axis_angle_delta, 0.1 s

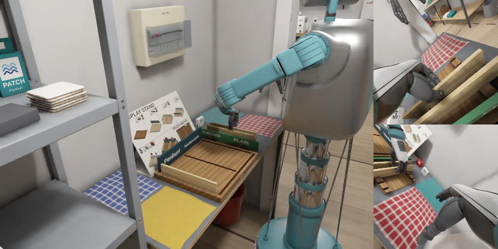R 342 -276 213, 0 0 -100, 97 24 0, 96, tips 15 -12 123, 21 106 124, 4 106 125. L 434 -3 65, 0 1 -100, -7 100 1, 15, tips 15 -32 124, 21 -61 125, 4 -62 125. Base. Camera -235 1237 742, 57 -71 -42, -79 -61 -4

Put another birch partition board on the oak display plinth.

right position: 0.0 0.0 0.0
left position: 0.1 -0.1 -0.2; rotation: -0.57 -0.71 0.42 0.1; gripper: 1.5; thumb: 0.0 0.0 0.0; index: 0.0 0.0 0.0; middle: 0.0 0.0 0.0
base: 0.0 0.0 0.0
